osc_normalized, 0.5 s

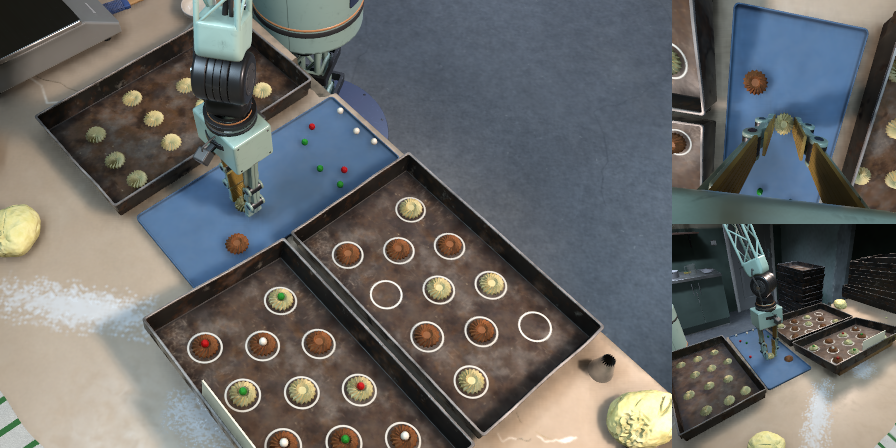R 115 -705 902, 0 0 -100, -86 50 0, 36. Base. Camera 534 -1454 2111, -16 52 -84, 95 31 1

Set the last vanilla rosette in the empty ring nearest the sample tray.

[0.405, -0.137, 0.292, -0.008, -0.003, 0.136, 0.60, 0.000, 0.000, 0.000]
